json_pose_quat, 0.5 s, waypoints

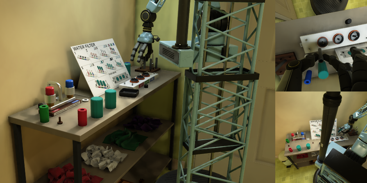R 563 197 996, -4 7 -100, -58 81 8, 8, tips 0 -19 175, 30 99 175, 0 13 177, -30 95 176. Camera -1373 762 1400, 92 -25 -30, -25 -97 3
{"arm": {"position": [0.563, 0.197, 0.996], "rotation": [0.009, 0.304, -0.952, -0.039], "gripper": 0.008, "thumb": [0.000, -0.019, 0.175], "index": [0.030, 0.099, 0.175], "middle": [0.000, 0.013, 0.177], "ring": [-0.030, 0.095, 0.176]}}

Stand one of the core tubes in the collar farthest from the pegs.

{"arm": {"position": [0.450, 0.278, 1.006], "rotation": [0.011, 0.312, -0.949, -0.041], "gripper": 0.000, "thumb": [0.000, 0.008, 0.162], "middle": [0.000, -0.025, 0.155]}}
